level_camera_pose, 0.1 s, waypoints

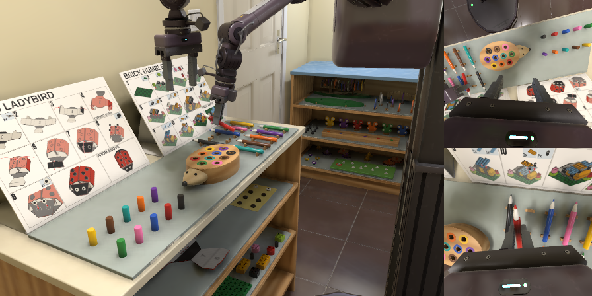R -29 376 1218, -22 97 -3, 29 9 95, 13. L -108 191 944, 0 100 0, -73 0 -68, 62. Base. Camera 468, -1 36 93, 100 3 0
R493594554478597497529509595013 L473548486500600500427500432062 B500500500

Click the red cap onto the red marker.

R495590548457590497519512598000 L472558478500600499413500451030 B500501500
